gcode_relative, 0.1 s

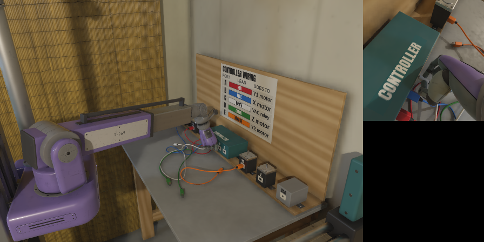R 722 352 33, 22 52 -83, 12 -86 -50, 0, tips 15 37 104, 19 57 103, 7 33 70, -8 29 64, -17 31 57. Base. Camera 195 -793 716, 28 88 -39, 95 -32 -4

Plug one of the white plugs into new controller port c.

G91 G1 X0.0 Y0.0 Z0.0 A-0.1 B0.0 C0.2 S0.0
